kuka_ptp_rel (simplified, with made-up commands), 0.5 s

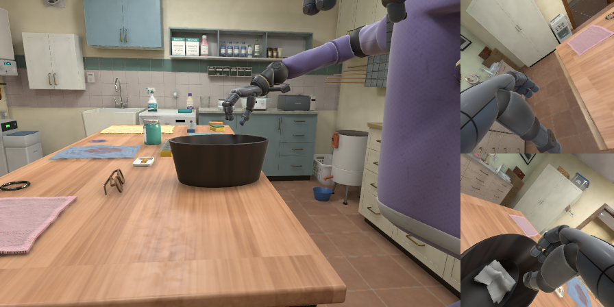R joints 84 125 -102 112 136 -20 -58, 296 -586 183, 34 3 -94, 93 10 34, 29, tips 17 17 106, 26 62 107, 7 62 107. L joints 114 6 -85 104 75 -97 97, 411 -50 355, 0 0 -100, -100 0 0, 83, tips 17 11 104, 26 -92 107, 7 -92 107. Torso joints 426. Camera 647 181 274, -39 -89 -23, -92 40 2

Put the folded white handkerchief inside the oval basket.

R: PTP_REL {A1 -34.18, A2 -8.61, A3 28.16, A4 -0.72, A5 -26.97, A6 2.83, A7 42.32}
R: GRIP(27.0)
R: SET_thumb({thumb_x 0.1, thumb_y -0.7, thumb_z 0.4})
R: SET_index({index_x 0.0, index_y 2.8, index_z 0.9})
R: SET_middle({middle_x 0.0, middle_y -0.5, middle_z -0.7})
L: PTP_REL {A1 -0.07, A2 -0.02, A3 -0.07, A4 0.08, A5 -0.07, A6 0.02, A7 0.11}
SET_torso({t1 0.8})
